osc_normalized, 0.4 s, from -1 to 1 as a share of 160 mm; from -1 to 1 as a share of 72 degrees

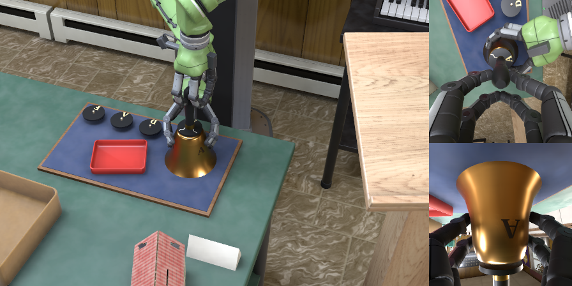R 597 -77 72, 81 -5 -58, 6 100 0, 79, tips 18 -48 146, 18 47 146, -18 40 146, -18 -41 146. L 606 -62 212, 0 0 -100, -84 54 0, 18, tips 18 17 146, 18 -17 146, -18 -5 145, -18 4 145. Base. Camera 1614 -53 1065, -71 2 -70, 2 100 1

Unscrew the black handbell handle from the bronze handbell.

[0.000, 0.000, 0.000, 0.000, 0.000, 0.000, -0.02, 0.000, 0.000, 0.000, 0.000, 0.000, 0.000, 0.000, 0.000, 0.000, 0.000, 0.000, 0.000, -0.058, 0.017, 0.001, 0.002, -0.001, 0.451, 0.94, 0.000, 0.000, 0.000, 0.000, 0.000, 0.000, 0.000, 0.000, 0.000, 0.000, 0.000, 0.000, 0.000, 0.000, 0.000]
